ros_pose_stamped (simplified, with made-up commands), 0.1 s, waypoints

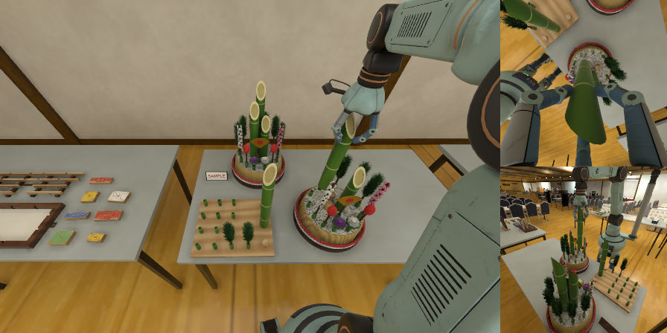R 431 -142 482, -1 0 -100, 29 -96 -1, 36, tips 0 -26 146, 23 14 146, -22 12 145. Base. Camera 49 198 817, 67 -11 -73, -16 -99 0
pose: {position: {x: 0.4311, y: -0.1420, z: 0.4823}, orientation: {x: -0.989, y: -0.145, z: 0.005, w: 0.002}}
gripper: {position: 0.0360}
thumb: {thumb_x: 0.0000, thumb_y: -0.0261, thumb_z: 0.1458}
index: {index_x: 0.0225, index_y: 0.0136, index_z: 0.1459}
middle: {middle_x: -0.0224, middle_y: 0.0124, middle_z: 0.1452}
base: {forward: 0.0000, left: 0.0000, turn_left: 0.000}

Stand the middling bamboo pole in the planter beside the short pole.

pose: {position: {x: 0.4182, y: -0.1892, z: 0.4255}, orientation: {x: -0.993, y: 0.114, z: 0.004, w: 0.000}}
gripper: {position: 0.0223}
thumb: {thumb_x: 0.0000, thumb_y: -0.0123, thumb_z: 0.1399}
index: {index_x: 0.0035, index_y: 0.0021, index_z: 0.1363}
middle: {middle_x: -0.0062, middle_y: 0.0038, middle_z: 0.1370}
base: {forward: -0.0003, left: 0.0004, turn_left: 0.000}
